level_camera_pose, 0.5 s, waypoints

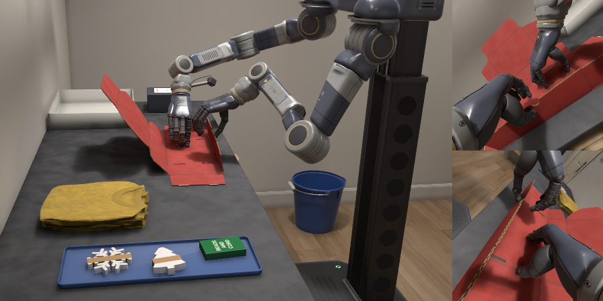R -115 557 1686, 0 100 0, 8 0 -100, 70, tips 15 8 125, 21 93 128, 4 93 125, -12 97 121, -28 97 106. L -41 506 1602, -22 97 -1, 97 22 5, 32, tips 14 -22 123, 21 -65 123, 4 -71 124, -13 -71 121, -28 -73 109. Base. Camera 1355, 1 33 94, 100 -3 0
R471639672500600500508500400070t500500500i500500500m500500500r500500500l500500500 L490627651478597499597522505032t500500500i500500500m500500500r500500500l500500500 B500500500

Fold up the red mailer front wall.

R471642672500600500509500400081t500492500i501506498m500502501r500501500 L489628650488599500599512504009t501487498i500506500m500508500r500509500l500509500
